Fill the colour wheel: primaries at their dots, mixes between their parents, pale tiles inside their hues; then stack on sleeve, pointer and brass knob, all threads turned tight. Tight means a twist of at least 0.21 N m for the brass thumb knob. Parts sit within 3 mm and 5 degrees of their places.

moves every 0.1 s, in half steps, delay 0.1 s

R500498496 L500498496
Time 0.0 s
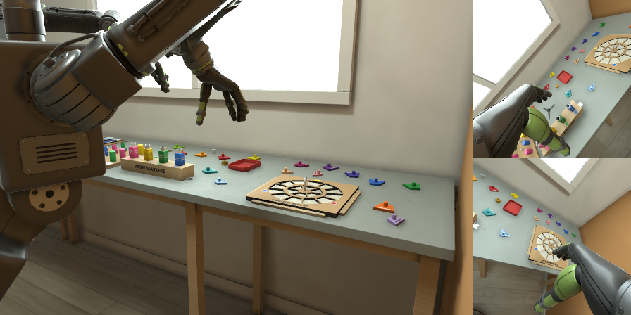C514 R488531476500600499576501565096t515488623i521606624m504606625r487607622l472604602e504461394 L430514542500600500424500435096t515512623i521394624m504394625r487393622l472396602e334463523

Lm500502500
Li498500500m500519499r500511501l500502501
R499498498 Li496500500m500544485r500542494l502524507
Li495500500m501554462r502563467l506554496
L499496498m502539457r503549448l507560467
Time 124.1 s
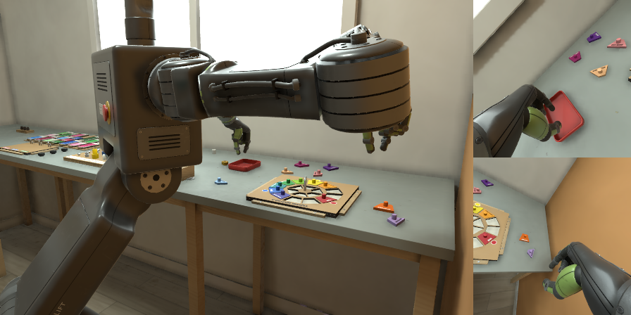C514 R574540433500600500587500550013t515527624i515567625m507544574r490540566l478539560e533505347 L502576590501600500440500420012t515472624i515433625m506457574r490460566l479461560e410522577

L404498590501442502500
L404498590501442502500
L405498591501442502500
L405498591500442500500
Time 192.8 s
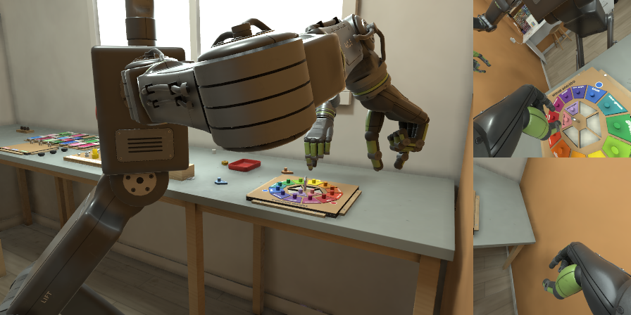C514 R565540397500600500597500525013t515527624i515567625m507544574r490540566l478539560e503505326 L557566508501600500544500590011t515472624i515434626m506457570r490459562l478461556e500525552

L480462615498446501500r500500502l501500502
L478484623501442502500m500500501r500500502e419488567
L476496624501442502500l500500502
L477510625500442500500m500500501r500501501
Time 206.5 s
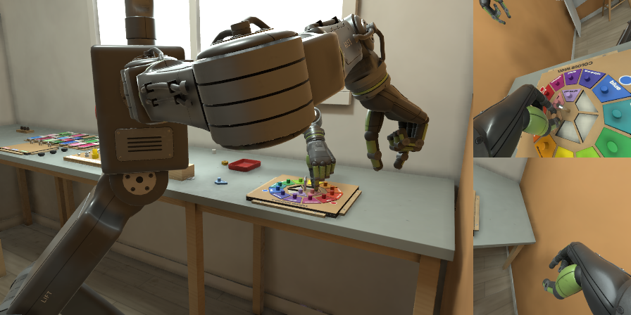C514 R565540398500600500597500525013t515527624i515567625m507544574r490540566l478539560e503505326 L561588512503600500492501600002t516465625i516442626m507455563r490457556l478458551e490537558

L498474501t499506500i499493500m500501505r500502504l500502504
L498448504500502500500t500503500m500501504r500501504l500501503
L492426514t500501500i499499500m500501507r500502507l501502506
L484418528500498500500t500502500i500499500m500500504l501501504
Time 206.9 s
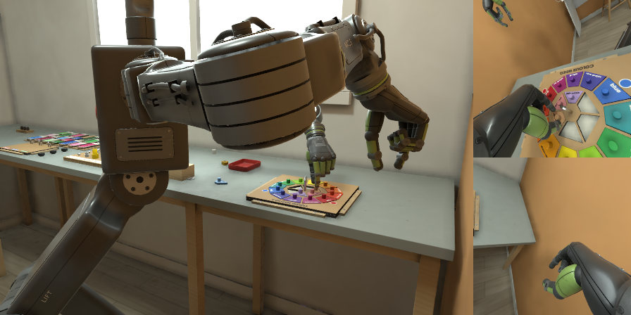C514 R565540398500600500597500525013t515527624i515567625m507544574r490540566l478539560e503505326 L561582512503600500493500600010t515471625i516435626m507456566r490459559l478460553e490534559

L471436552m500499504r500500503l500500503
L460464577499496503500m500500502r500500502l500500502
L449486598499494503500m500500502r500500502e442482547
L445494607499494503500m500500502
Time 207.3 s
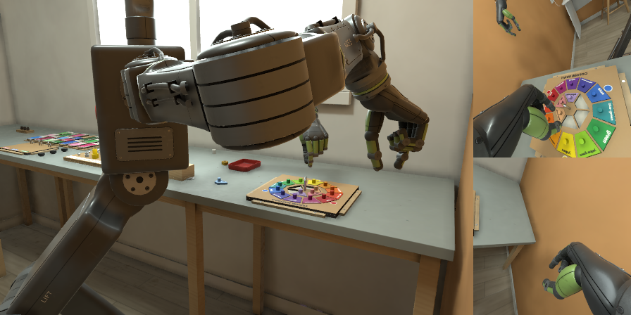C514 R565540398500600500597500525013t515527624i515567625m507544574r490540566l478539560e503505326 L555570523503600500491500600012t515472625i516434626m507456571r490459564l478460558e484529566

L445498607499494503500m500500502r500500501l500500501
L451500597499496503500
L458502581501496502500
L466506567501496502500
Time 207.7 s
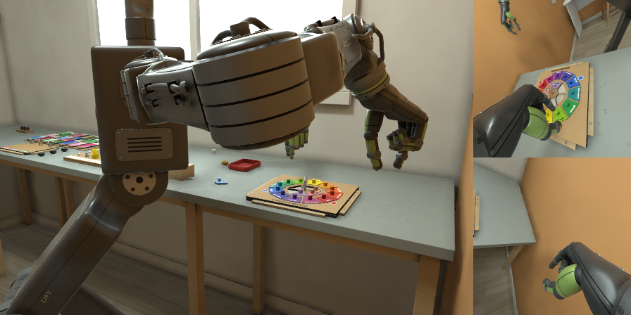C514 R565540398500600500597500525013t515527624i515567625m507544574r490540566l478539560e503505326 L544569545501600499487501599012t515472625i516434626m507456573r490459566l478461559e470526574

L477520547
L484530528501498502500
L491526512
L496514505
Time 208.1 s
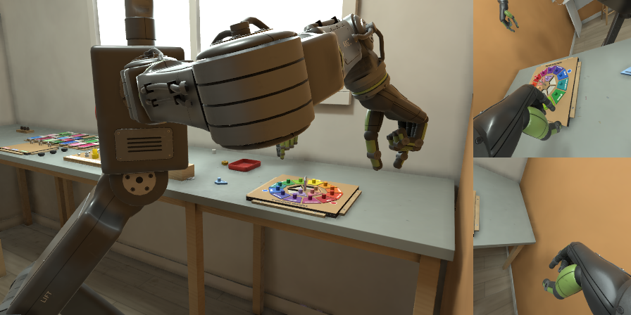C514 R565540398500600500597500525013t515527624i515567625m507544574r490540566l478539560e503505326 L539573556500600499485501599012t515472625i516434626m507456574r490459566l478461559e465527576

L498504501m500500501
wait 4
L499496498
hold
hold
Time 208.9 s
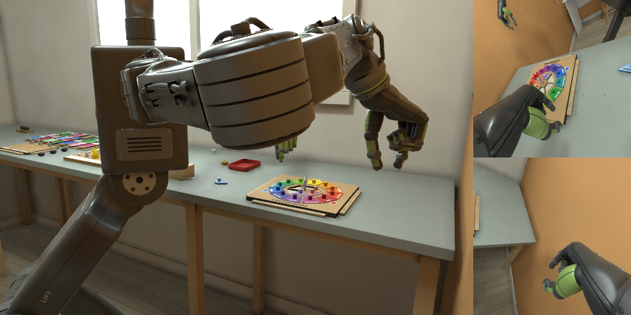C514 R565540398500600500597500525013t515527624i515567625m507544574r490540566l478539560e503505326 L538575557500600500484500599012t515472625i516434626m507456574r490459566l478461559e465527576

hold
B497498503
B489491514
B477481528
B466472541
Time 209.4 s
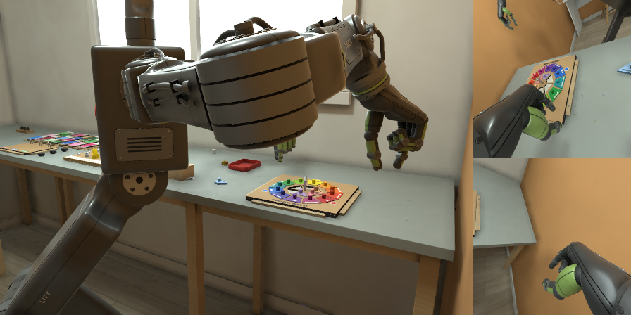C514 R565541399500600499597500526013t515527624i515567625m507544574r490540566l478539560e503505325 L536576557500600499483500599012t515472625i516434626m507456574r490459566l478461559e461527575

B459466549
B456462553
B457462553
B461466548
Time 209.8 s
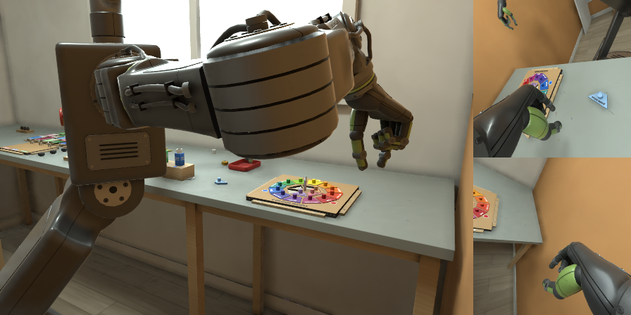C514 R557540397501600500592499539013t515527624i515567625m507544574r490540566l478539560e507505317 L506575550500600500469500595012t515472625i516434626m507456574r490459566l478461559e430527559

B469474539
B480483526
B491493511
hold
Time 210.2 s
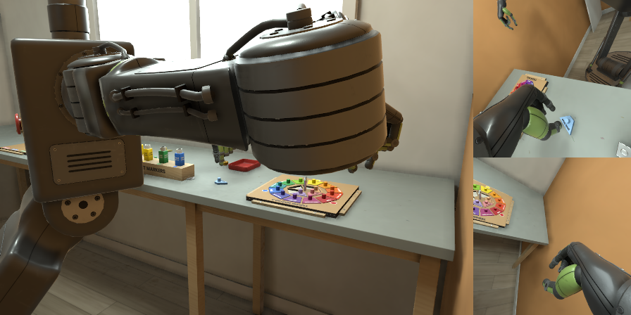C514 R552540395500600500587500550013t515527624i515567625m507544574r490540566l478539560e512505311 L483574541500600500458500591012t515472625i516434626m507456574r490459566l478461559e408527541

hold
hold
hold
hold
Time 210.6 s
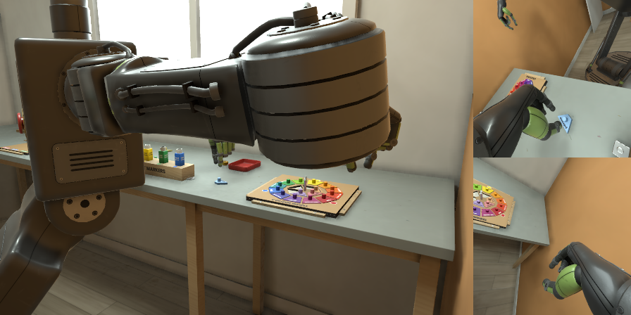C514 R553540397500600499586500550013t515527624i515567625m507544574r490540566l478539560e512505311 L484576543500600500458500591012t515472625i516434626m507456574r490459566l478461559e407527541

hold
hold
hold
hold
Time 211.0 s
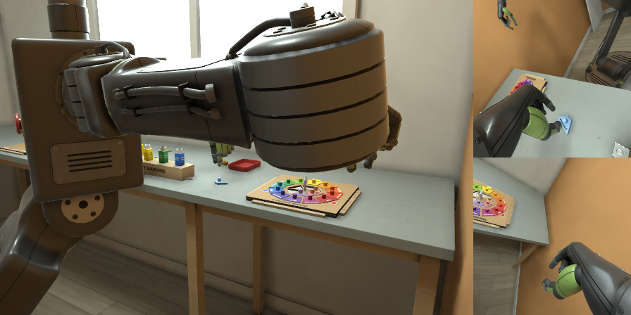C514 R552540396500600500587500550013t515527624i515567625m507544574r490540566l478539560e512505310 L483575542500600500458500591012t515472625i516434626m507456574r490459566l478461559e407527541

L499506498
L499516498
L501526497
L502528499
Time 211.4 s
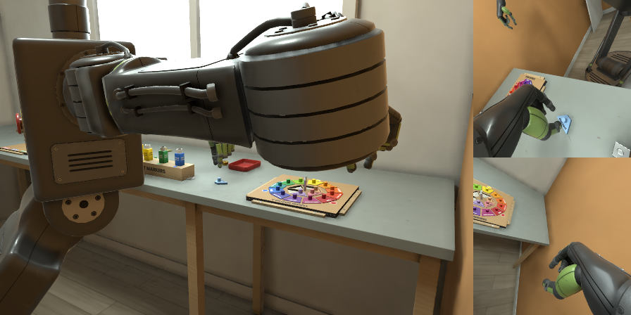C514 R552540396500600500587500550013t515527624i515567625m507544574r490540566l478539560e512505311 L483577542500600500458500591012t515472625i516434626m507456574r490459566l478461559e407528540

L502520499
L500508500
hold
hold
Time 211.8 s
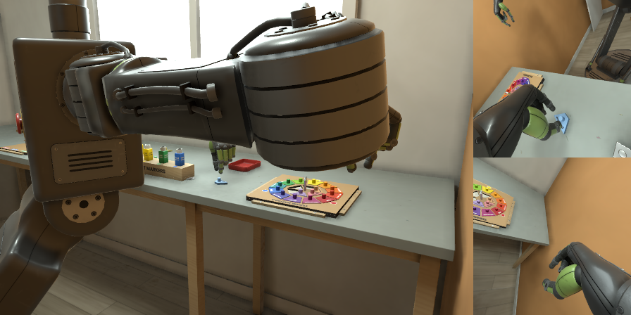C514 R552540396500600500587500550013t515527624i515567625m507544574r490540566l478539560e512505311 L484582542500600500458500591012t515472625i516434626m507456574r490459566l478461559e408530540

hold
hold
hold
L499498498
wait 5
L499510498
L498522497
L498530497
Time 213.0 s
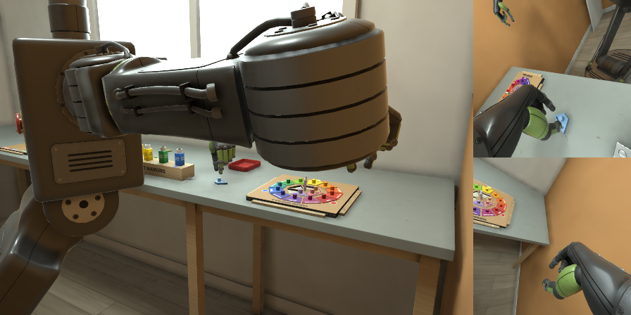C514 R552540396500600500587500550013t515527624i515567625m507544574r490540566l478539560e512505311 L484583542500600500458500591012t515472625i516434626m507456574r490459566l478461559e408530540

L497528499t500494500i500507500
L497520499
L499512498t500494500i500507500
Lt500494500i501507500
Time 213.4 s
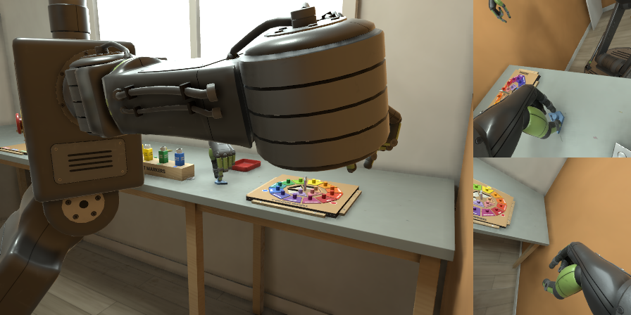C514 R552540396500600500587500550013t515527624i515567625m507544574r490540566l478539560e512505311 L484589542500600500458500591006t515468625i516439626m507456574r490459566l478461559e408532539

L500500500t500495500i501507500
Lt500498499i501505499
Lt500494497i501508496m500500498r500500499l501500499
Lt501490496i502510495m500500497r500500497l501500497
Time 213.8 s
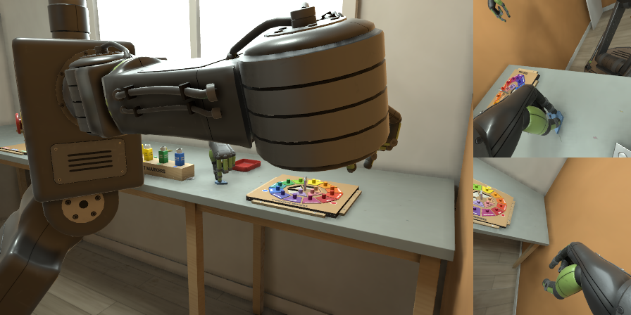C514 R552540396500600500587500550013t515527624i515567625m507544574r490540566l478539560e512505311 L484589542500600500458500591001t515466625i516443627m507456574r490459566l478461559e409533539

Lt501491497i501505497m500500497
L499494498500498500500t500497500m500500497r500500497l500500497
L502470496500494500500t500499500m500500497r500500497
L508444493502488499500t499500501i499500501m499500504r500500504l500500503
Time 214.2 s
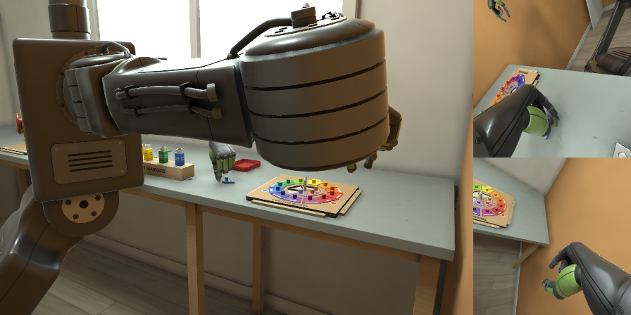C514 R552540396500600500587500550013t515527624i515567625m507544574r490540566l478539560e512505311 L484589542500600500457500591000t516461623i517448624m507456571r490460562l479461556e409533539

L506454494502490499500t500498501
Lt500497501i500502501m500500504r500500504
Lt500496500
Lt500496499i500504499
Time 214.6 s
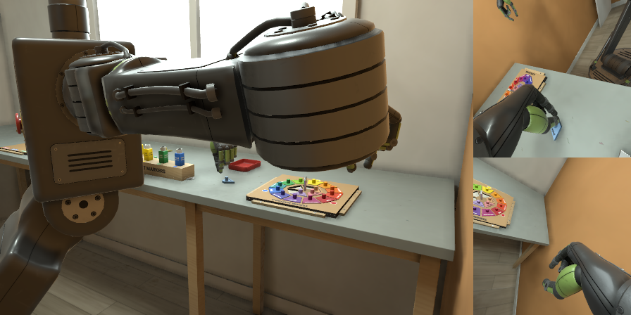C514 R552540396500600500587500550013t515527624i515567625m507544574r490540566l478539560e512505311 L485582541500600501452499588000t515460625i516447626m506456574r490460566l479461559e407530540

L499492498t500497499i500503499m500500499
L497484499t500500499i500499499
L497476499t500502500i499496500m499500500
L499470498t500501500i500498500m500500501
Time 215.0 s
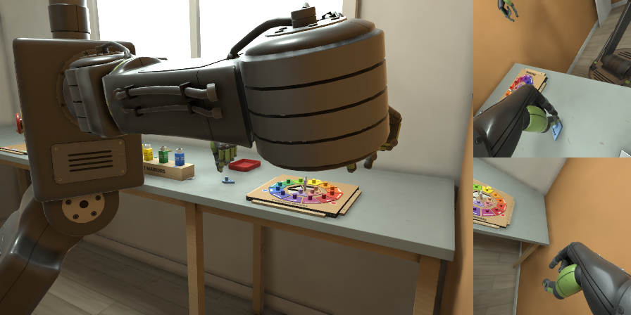C514 R552540397500600500587500550013t515527624i515567625m507544574r490540566l478539560e512505311 L485581541500600501452500588000t515460625i516448626m506456574r490460566l479461559e407530540

L499468498t500512500i498488500
L497472499i499489500
L498478501i499491500
L498486501
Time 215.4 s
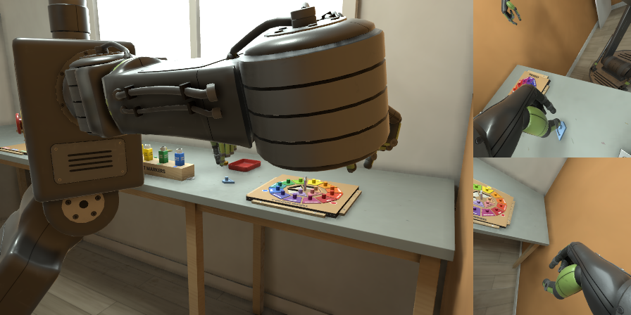C514 R552540396500600500587500550013t515527624i515567625m507544574r490540566l478539560e512505311 L485575541500600501452500588007t515469625i515438625m506456575r490460566l479461559e407528540

L499494498
hold
hold
hold
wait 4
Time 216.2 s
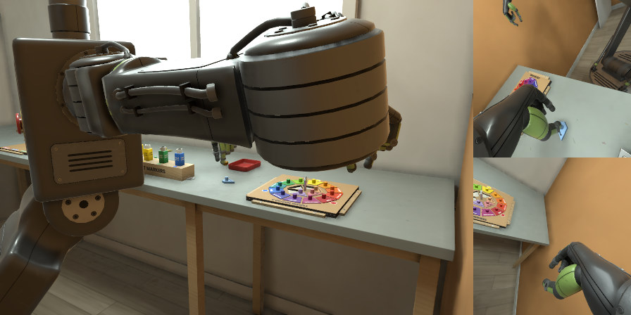C514 R552540396500600500587500550013t515527624i515567625m507544574r490540566l478539560e512505311 L485573541500600501452500588012t515472624i515434626m506456575r490460566l479461559e407528541

L506510506500504500500
L515522514500508500500
L519532517500512500500
L519534517500512500500
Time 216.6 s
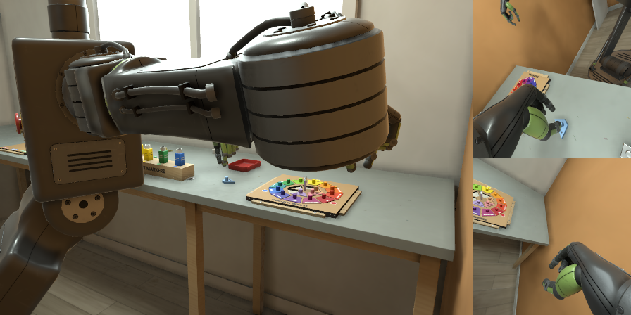C514 R552540396500600500587500550013t515527624i515567625m507544574r490540566l478539560e512505311 L487577543500600500456500590012t515472624i515434626m506456575r490460566l479461559e410529540

L513526511
L505512504
L498502501
hold
